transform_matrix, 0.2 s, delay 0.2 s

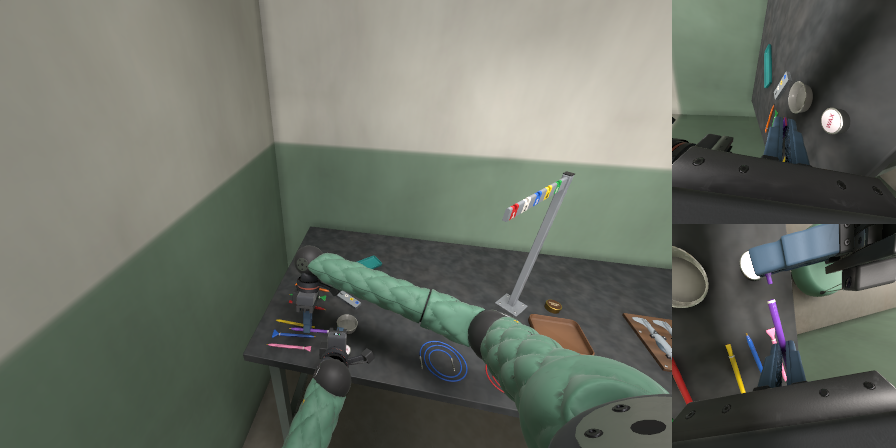R 717 -253 95, -32 21 -92, -77 52 38, 8. L 655 -331 90, 76 -52 -39, -33 21 -92, 6. Camera 141 -48 849, 75 -39 -54, -46 -89 0
right matrix: -0.559 -0.766 -0.317 0.717 -0.829 0.517 0.214 -0.253 0.000 0.382 -0.924 0.095; gripper: 0.008
left matrix: -0.557 -0.335 0.760 0.655 -0.830 0.209 -0.516 -0.331 0.014 -0.919 -0.395 0.090; gripper: 0.006

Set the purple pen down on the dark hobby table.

right matrix: -0.606 -0.773 -0.189 0.766 -0.795 0.592 0.133 -0.267 0.009 0.231 -0.973 0.071; gripper: 0.000
left matrix: -0.534 -0.513 0.672 0.669 -0.799 0.045 -0.600 -0.306 0.277 -0.857 -0.434 0.090; gripper: 0.000
